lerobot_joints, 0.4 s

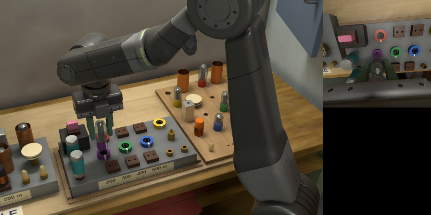R joints -36 28 87 0 64 43, 477 219 934, 0 0 -100, -12 -99 0, 33. Torso joints 375. Base. Camera -268 468 1575, 70 -40 -59, -49 -87 1
{"j1.pos": -35.7, "j2.pos": 28.4, "j3.pos": 86.9, "j4.pos": -0.3, "j5.pos": 64.4, "j6.pos": 42.7, "grip.pos": 30, "t1.pos": 374.9, "forward.pos": 0.0, "left.pos": 0.0, "turn_left.pos": 0.0}

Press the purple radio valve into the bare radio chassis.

{"j1.pos": -35.5, "j2.pos": 28.5, "j3.pos": 86.9, "j4.pos": -0.2, "j5.pos": 64.3, "j6.pos": 42.4, "grip.pos": 21, "t1.pos": 374.9, "forward.pos": 0.0, "left.pos": 0.0, "turn_left.pos": 0.0}
